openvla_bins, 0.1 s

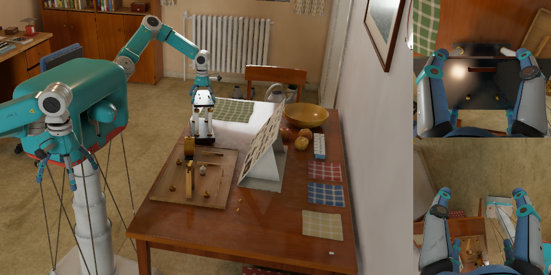R -371 93 1146, -2 87 48, -45 -44 78, 126, tips 0 -73 123, 72 0 123, 0 72 123, -72 0 123. L -23 -203 2213, -1 89 47, 78 30 -56, 126, tips 0 76 120, 76 0 120, 0 -77 120, -76 0 120. Base. Camera 1847, 2 -88 -48

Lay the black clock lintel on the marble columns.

128 128 128 128 128 128 255 128 128 128 128 128 128 128 128 128 128 128 128 128 128 128 129 128 128 252 128 128 128 128 128 128 128 128 128 128 128 128 128 128 128
